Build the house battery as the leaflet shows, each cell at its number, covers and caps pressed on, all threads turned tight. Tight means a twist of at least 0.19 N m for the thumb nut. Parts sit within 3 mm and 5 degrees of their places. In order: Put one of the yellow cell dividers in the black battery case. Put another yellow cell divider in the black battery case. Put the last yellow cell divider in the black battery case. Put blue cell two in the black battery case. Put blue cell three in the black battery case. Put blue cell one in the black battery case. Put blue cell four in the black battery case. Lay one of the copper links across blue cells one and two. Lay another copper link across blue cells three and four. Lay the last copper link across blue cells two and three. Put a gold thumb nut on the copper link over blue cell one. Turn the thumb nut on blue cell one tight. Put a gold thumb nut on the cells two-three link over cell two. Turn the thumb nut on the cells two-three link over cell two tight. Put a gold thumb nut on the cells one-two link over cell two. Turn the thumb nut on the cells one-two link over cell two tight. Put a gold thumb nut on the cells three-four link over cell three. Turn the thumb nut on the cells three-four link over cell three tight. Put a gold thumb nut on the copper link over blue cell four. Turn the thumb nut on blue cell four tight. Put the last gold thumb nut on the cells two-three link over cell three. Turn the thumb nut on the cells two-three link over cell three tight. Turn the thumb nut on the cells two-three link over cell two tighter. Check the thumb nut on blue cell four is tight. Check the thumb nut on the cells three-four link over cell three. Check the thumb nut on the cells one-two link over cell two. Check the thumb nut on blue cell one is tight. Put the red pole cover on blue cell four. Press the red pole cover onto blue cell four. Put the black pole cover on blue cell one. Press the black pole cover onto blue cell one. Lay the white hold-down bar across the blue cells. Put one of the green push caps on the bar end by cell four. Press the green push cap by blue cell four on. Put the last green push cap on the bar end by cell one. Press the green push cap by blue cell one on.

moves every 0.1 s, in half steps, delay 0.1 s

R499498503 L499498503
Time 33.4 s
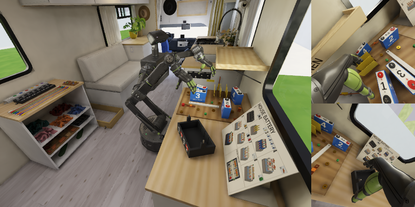C534 R542608455500600500588500453096t515488623i521606624m504606625r487607622l472604602e466610459 L603620539500600500411500546096t515512623i521394624m504394625r487393622l472396602e602594622

R499496503
R499490503
R499484504e500488500 Le503496501
R499480504e494480500 L499500504
R501476502e496474499 Le503488503
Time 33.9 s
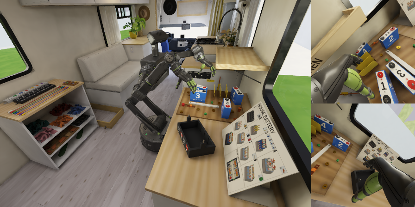C534 R542606455500600500588500453096t515488623i521606624m504606625r487607622l472604602e466609459 L603620539500600500411500546096t515512623i521394624m504394625r487393622l472396602e602593622

R499472503e500474500 L499502503e503488503
R499464503e500468500 Le503482501
R499462503e498466501 Le501484504
R499458503e504466499 Le503486501
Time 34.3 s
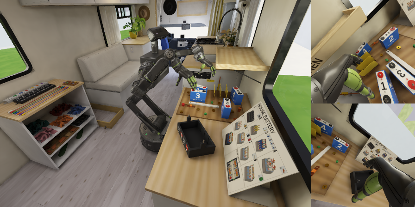C534 R542599455500600500588500453096t515488623i521606624m504606625r487607622l472604602e466601459 L603620539500600500411500546096t515512623i521394624m504394625r487393622l472396602e603589623

R499456504e504462499 Le503486503
R499456504e500458500 Le503480503
R499456503e498458501 Le501480504
R499456503e500458500 Le501482504
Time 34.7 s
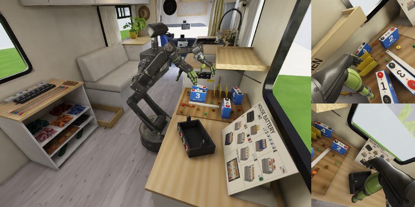C534 R542590455500600500588500453096t515488623i521606624m504606625r487607622l472604602e466592459 L603620539500600500411500546096t515512623i521394624m504394625r487393622l472396602e604586623

R499456503e500460500 Le501484504
R499458504e500462500 Le501482502
R499460504e498460501 Le501480502
R499464503e494462500 Le498480501
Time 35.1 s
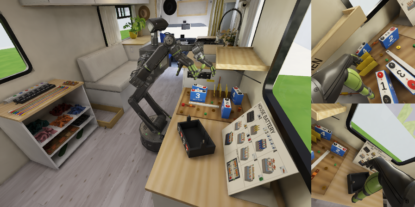C534 R542581455500600500588500453096t515488623i521606624m504606625r487607622l472604602e466583459 L603620539500600500411500546096t515512623i521394624m504394625r487393622l472396602e604581624

R499470503e496470501 L499498503e501486502
R499474503e500476500 Le500490500
R498480505e500484500 Le500492500
R497482503e500486500
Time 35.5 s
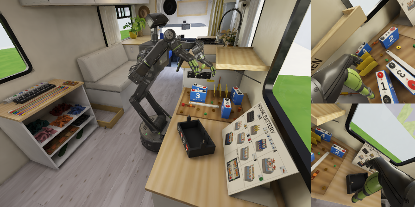C534 R542576455500600500588500453096t515488623i521606624m504606625r487607622l472604602e465578459 L603621539500600500411500546096t515512623i521394624m504394625r487393622l472396602e604579624

Re500496500 L499494503
hold
hold
hold
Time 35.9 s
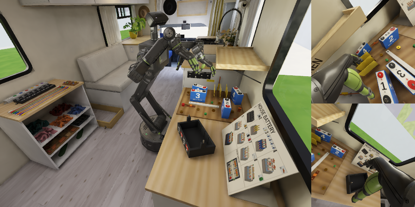C534 R542574455500600500588500453096t515488623i521606624m504606625r487607622l472604602e465577459 L603620539500600500411500546096t515512623i521394624m504394625r487393622l472396602e604578625

hold
R499468504e514482497
R501440508
R505436530498492501500e529458498 Le499502498
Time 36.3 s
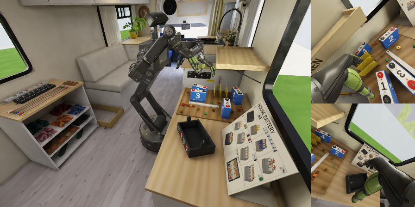C534 R542568455500600500588500453096t515488623i521606624m504606625r487607622l472604602e469574458 L603620539500600500411500546096t515512623i521394624m504394625r487393622l472396602e604578625

R510454556498486501500e515456501
R513490576500480500500e496472501
R513528589500476500500e492496501
R515544595500476500500
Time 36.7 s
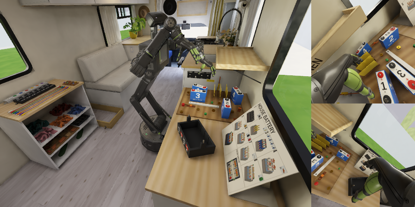C534 R545566470500600500594500466096t515488623i521606624m504606625r487607622l472604602e469567458 L603620539500600500411500546096t515512623i521394624m504394625r487393622l472396602e604578625

R518548596500476500500
R517546594500474500500
R516546592500474500500
R514538580502480499500
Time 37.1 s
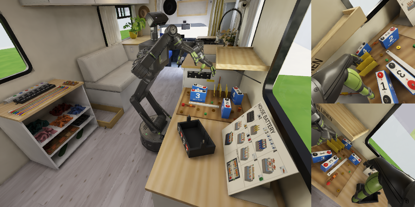C534 R549577490500600499599500485096t515488623i521606624m504606625r487607622l472604602e474570458 L603620539500600500411500546096t515512623i521394624m504394625r487393622l472396602e604578624

R510528562502484499500
R505516537
hold
L499498503
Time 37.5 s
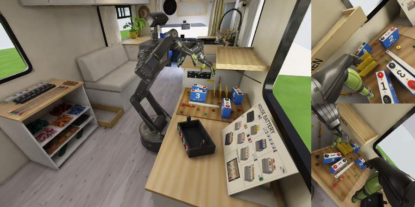C534 R550581498500600500600500492096t515488623i521606624m504606625r487607622l472604602e477572458 L603620539500600500411500546096t515512623i521394624m504394625r487393622l472396602e604578624

hold
hold
hold
R499496504
R498494507
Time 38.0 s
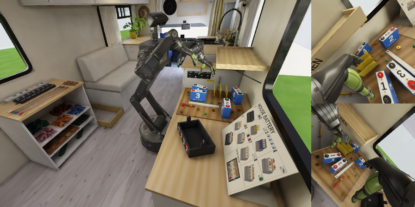C534 R550581498500600500600500491096t515488623i521606624m504606625r487607622l472604602e477572458 L603620539500600500411500546096t515512623i521394624m504394625r487393622l472396602e604578624

hold
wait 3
Li501500500r500508501l500501501
Li502500500m501500500r500538496l502520507
Lm502500500r502563471l505552498
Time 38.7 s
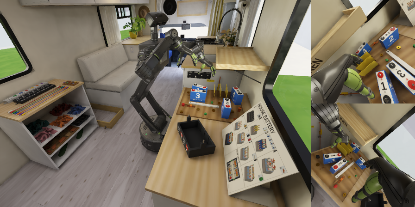C534 R550581499500600500600500491096t515488623i521606624m504606625r487607622l472604602e477572458 L603620539500600500411500546096t515512623i522395624m504394625r487399622l472397603e604578624

Li502500500r502554450l507562471
Lr502526452l505541452
Lr501505473l502514462
Ll500500482
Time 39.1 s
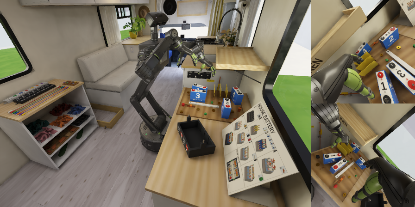C534 R550581499500600500600500491096t515488623i521606624m504606625r487607622l472604602e477572458 L603620539500600500411500546096t515512623i524395624m506394625r489460572l479462570e604578624

Lr500500497
L507506502499498498500t500489501i500515501m500512500
L524520502497496497500t500488501
L540536500497492497500t500486501i500512500m500512500
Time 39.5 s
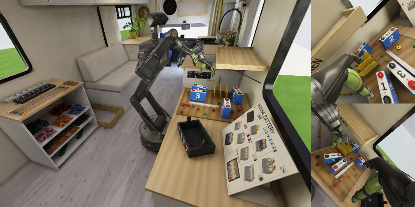C534 R550581499500600500600500491096t515488623i521606624m504606625r487607622l472604602e477572458 L604621538501600500411501545089t515506624i524404626m506400625r490460567l478461560e604580625

L555546499498490494500t500488500i500510500m500512500
L561550497497488491500t500487500i500512500m500512500
L563552496497488491500t500488500i500512500m500512500e497520497
R499498503 L556546497495490493500t500489500i500512500m500512500
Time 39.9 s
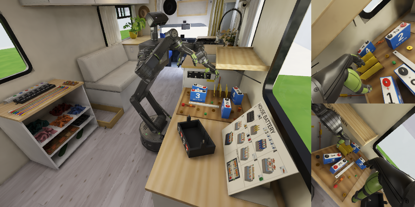C534 R550581499500600500600500491096t515488623i521606624m504606625r487607622l472604602e477571458 L617632538506600498408506538058t515490624i524419626m506416625r490460567l478461560e603585625

L548538497495490493500t500490500i500512500m500512500
L530526500498494494500t500491500i500506500m501512500
L511510502t500491500i500506500m501505500
L503498503t500497500m500505500
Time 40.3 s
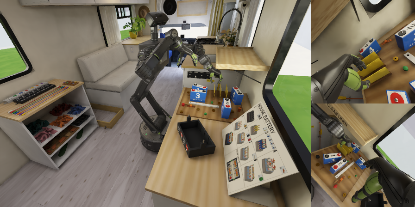C534 R550581499500600500600500491096t515488623i521606624m504606625r487607622l472604602e477572458 L626640537510599497406510533033t515478625i524430626m506430626r490460567l478461560e602588624

Lt500496500
L499496503t500497499i500503499m500503499r500500499l501499499
Lt501488497i499506498m500506498r500500497l501499498
Lt500499500i500499500m500501500r501500500l501500500
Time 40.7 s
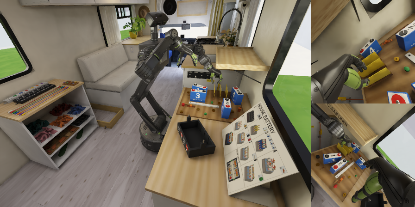C534 R550581499500600500600500491096t515488623i521606624m504606625r487607622l472604602e477571458 L626640537510599497406510533024t515473624i524435625m506434625r490460566l479461560e602588625

L497496503i500498501m500499501r500500501
Ll500500501
hold
hold
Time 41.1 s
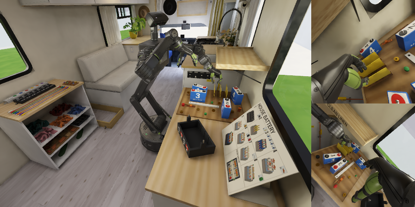C534 R550581499500600500600500491096t515488623i521606624m504606625r487607622l472604602e477572458 L626639537510599497406511533024t515473624i524434626m506434625r490460566l479461560e602588625

L501526502499500498500
L501554502499500496500
L499558503
L499542503
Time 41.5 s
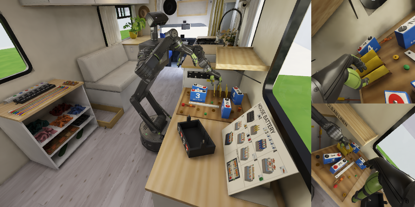C534 R550581499500600500600500491096t515488623i521606624m504606625r487607622l472604602e477572458 L626648537512599497406512533024t515473624i524434626m506434625r490460566l479461560e601593624

L499524503
L499512504
hold
hold
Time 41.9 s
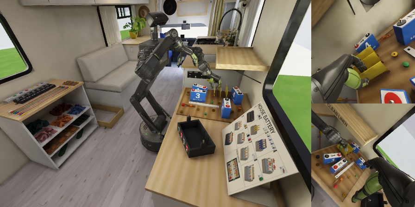C534 R550581499500600500600500491096t515488623i521606624m504606625r487607622l472604602e477572458 L626652537512599497406512533024t515473624i524434626m506434625r490460566l479461560e601595624

hold
Lt500495500i500506500m500505500
hold
Lt500495500i500506500m500506500
Lt500495500i500506500m500506500
Lt500496500i500506500m500506500
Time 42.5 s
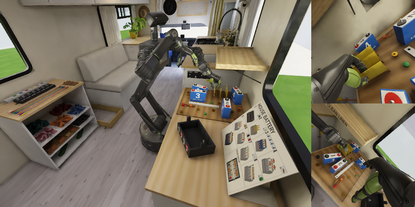C534 R550581499500600500600500491096t515488623i521606624m504606625r487607622l472604602e477572458 L626652537512599497406512533014t515468624i524440626m506439626r490460566l479461560e601595624

Lt500496500i500507500m500506500
Lt500495500i500507500m500506500
Lm500505499
Lt500495500
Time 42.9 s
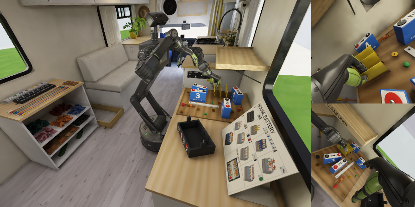C534 R550581499500600500600500491096t515488623i521606624m504606625r487607622l472604602e477572458 L626652537512599497406512533000t515463625i524448626m506447626r490460566l479461560e601595624

Lt500495498i499504498r500500499l500500499
Lt501487495i498508497m499506497r500500497l500500497
Lt502480491i497511495m499509495l501500497
Lt502479491i496511495m499510494r500500497
L497484503i496512495m499510495r500500497l501499497e504486499
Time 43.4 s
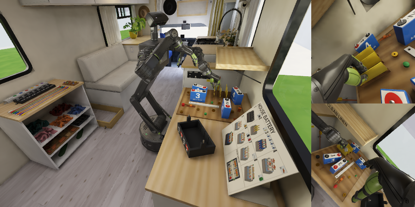C534 R550581499500600500600500491096t515488623i521606624m504606625r487607622l472604602e477572458 L626652537512599497406512533000t515461624i524449625m506449625r490460563l479461557e601595624

L496458508
L488444530501500502500r500500497
L470452564502500506500r500499497l500500498
L460468589503500508500
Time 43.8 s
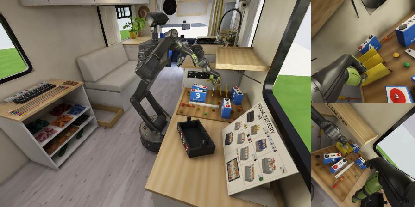C534 R550581498500600500600500491096t515488623i521606624m504606625r487607622l472604602e477571458 L623643544510599497406510533000t515461624i525450625m506449625r490460560l479460554e603590631

L456478597503500509500i496510496r500499497l500500498e503482584
L454482597503500509500e498482582
L454484597503500509500e492486588
L458486590503500509500t503479491r500499499l500499499e487488581
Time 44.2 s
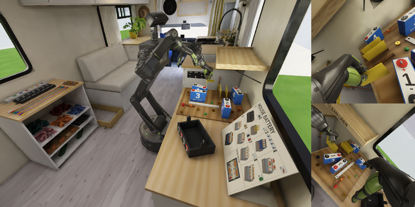C534 R550581499500600500600500491096t515488623i521606624m504606625r487607622l472604602e477572458 L613639564504600499406504533000t515461624i525450626m506449625r490459557l478460552e602587650

L465486574503500508500e486488567
L477490549e489494546
L489496523i496511495r500499499l500499499e495496521
L496498506503500501500
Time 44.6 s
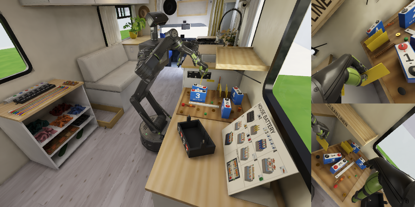C534 R550581499500600500600500491096t515488623i521606624m504606625r487607622l472604602e477572458 L608637576501600499406501533000t515461624i524450626m506449625r490458556l478459551e599585660

L498498501
hold
L499484503
L499460503
